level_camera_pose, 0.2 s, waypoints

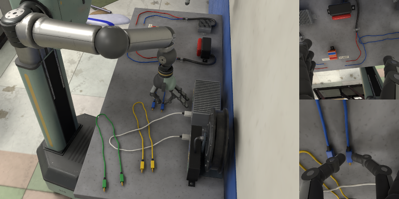R 65 1018 938, -3 99 -10, 99 1 -14, 10, tips 0 -16 143, 23 101 131, 0 11 144, -23 100 131. L 189 707 1290, 0 100 0, -35 0 -94, 126, tips 0 76 145, 23 -74 147, 0 -74 147, -23 -74 147. Base. Camera 1899, 1 73 68, 100 -1 0
R516755485497599490599501486010t500500500i500500500m500500500r500500500 L547677573500600500465500406126t500500500i500500500m500500500r500500500 B500500500

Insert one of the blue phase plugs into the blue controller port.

R516758484497599490599501486020t500496502i500502498m500507503r500502499
